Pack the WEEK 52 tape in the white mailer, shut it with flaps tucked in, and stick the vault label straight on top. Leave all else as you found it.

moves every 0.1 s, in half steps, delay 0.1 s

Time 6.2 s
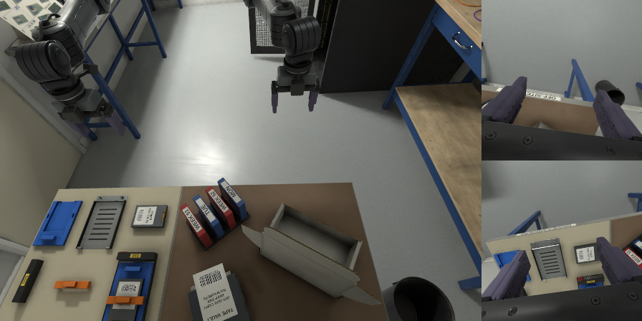C555 R396620360500600500600500498094e383570449 L527631384500600500600500498094e506584472

hold
B503504502
B510513507
B519525513
B527536518
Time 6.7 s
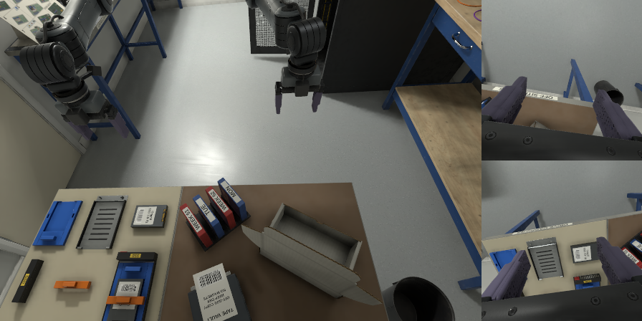C555 R402620357500600500600500500094e386570447 L532632383500600500600500500094e508584470

B532542521
B534544522
B532542521
B527536518
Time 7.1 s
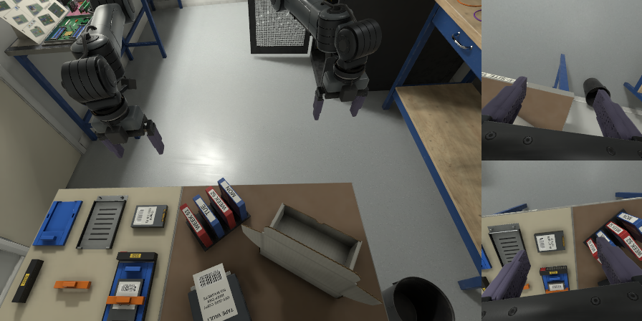C555 R431620340500600500600500506094e407570430 L559631375500600500600500506094e528584462

B519527514
B510514507
hold
hold
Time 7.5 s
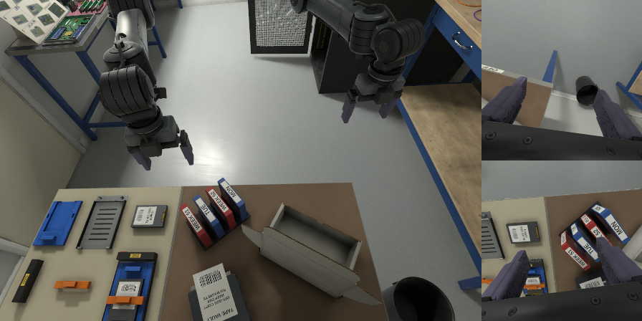C555 R447620332500600500600500510094e423570420 L575631371500600500600500510094e542584456

hold
hold
hold
hold
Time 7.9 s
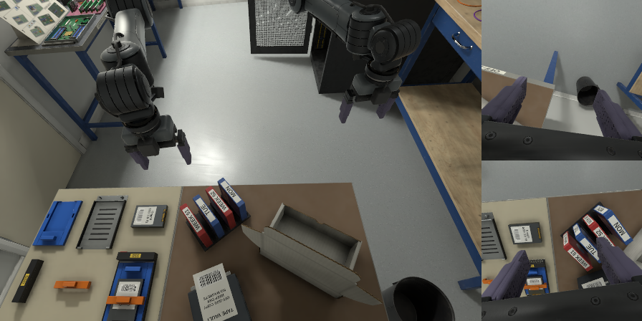C555 R446620333500600500600500510094e422570420 L573631372500600500600500509094e542584457

R486476496498516499460 L499498497494496499460
R474454495497532501460 L501494494487492501460
R467446494497536501460 L497494492484490502460
R468446493496536500460 L498494490485490500500
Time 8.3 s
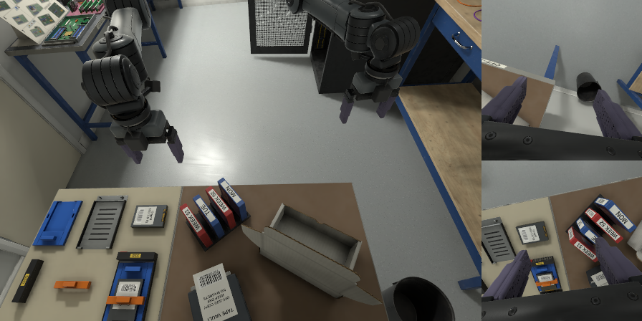C555 R442613332500600499600500494083e421570420 L573631371500600494599501513094e540584458

R468446493496536500460 L500492491485490500500
R470448493498536499471 L498492490485490500460
R468448493498538499500 L496492489485488500463
R468448493496538500500 L494492489485488500500
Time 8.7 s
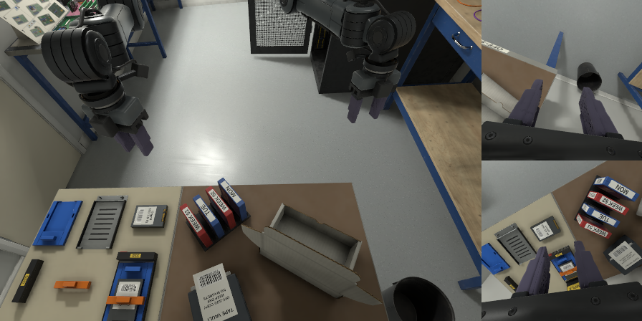C555 R435601331499600496594499467032e417569419 L573629369501598482598503521045e536585460

R470450493496536500500 L494492489485488500500
R472452494497536501500 L493492486486488498500
R473458492497536501500 L490490483487488499500
R475464493496536500500 L486490481487486499500
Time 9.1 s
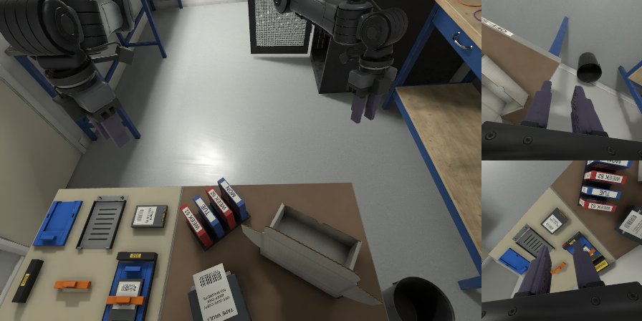C555 R429590329497600493581498441032e412567416 L571627366503596471595506530030e531586463

R476470494496536500500 L482490477489484500500
R478474495498536499500 L474490474491484500500
R481480494498536499500e496496494 L472488468496484500500
R484484493496536500500e504500500 L467488466498486499500
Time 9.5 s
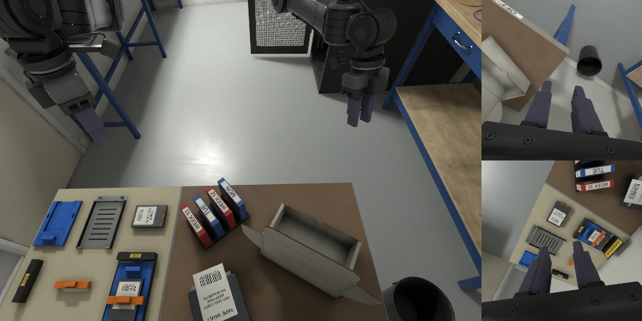C555 R423584328496600492562496421032e408565413 L566625361507593465591508540030e530586463

R487490494496536500500e500498500 L467488466502486501500
R487492494496536500500e493496497 L463490464504486502500
R488496493496536500500 L463490464503486499500
R490500493497536501500 L464492467503486499500
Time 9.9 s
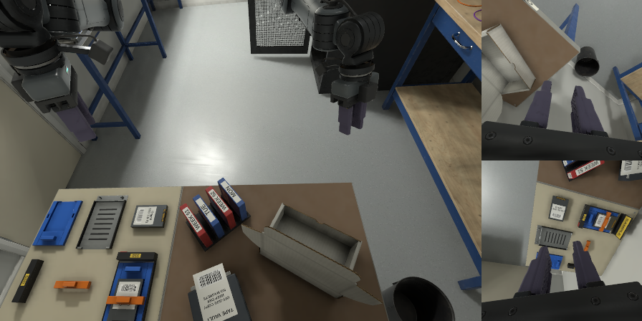C555 R420582327493599490537493407032e407564413 L559622353511594467586508550030e535585458

R489504495498536499500 L464492467504486502500
R490506493496538498500 L463490464504486502500
R493508495496536500500 L463490464504486502500
R495512496496536500500 L464490467503484499500
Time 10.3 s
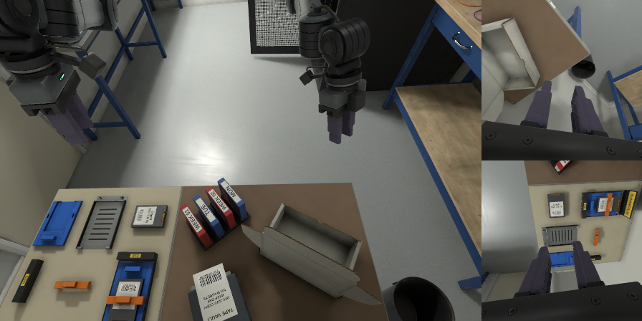C555 R418583325490599490510491401032e405563411 L551620345514595471580506560030e538581450

R494516493496536500500 L462490466503486499500
R494516493497536501500 L462490466504486502500
R496518494497536501500 L462490466504486502500
R498522495496536498500 L464490467504486502500
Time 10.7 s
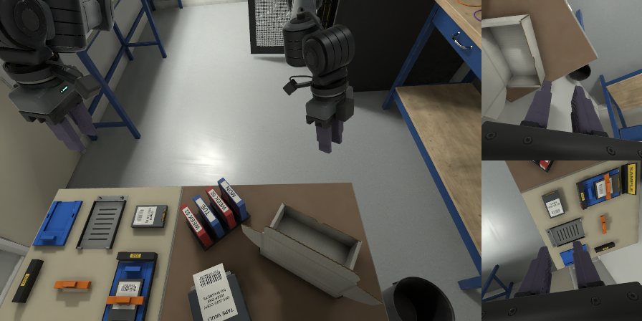C555 R417586324487599491482489402032e403562410 L542618338517595475572505569030e537576440

R500526496496536498500 L464490467503486499500
R500526496496536500500 L462488466503486499500
R501528494496536500500 L462490466504486502500
R502530495496536500500 L462490466504486502500
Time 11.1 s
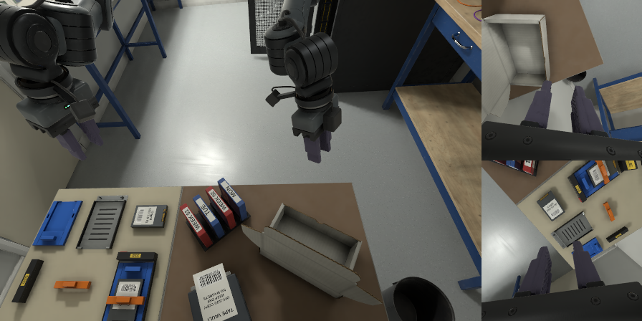C555 R417592323485599492455486412032e404561410 L534616330520596480565503576030e533569429

R502530495496536500500 L463490464502484501500
R502532495496536500500 L463490464503484499500
R502534495497536501500 L462490466504486500500
R504532495498534499500 L466490468502488501500
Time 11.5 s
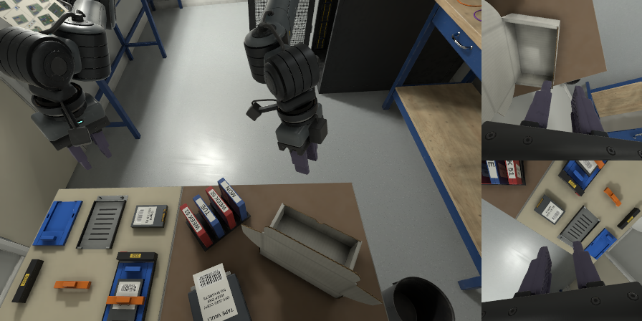C555 R417599322483598493433483428032e406561409 L526614323522596485555501584030e524558419

R503520497498520499500 L479494482502492501500
L493498497
hold
R500500500500500500500
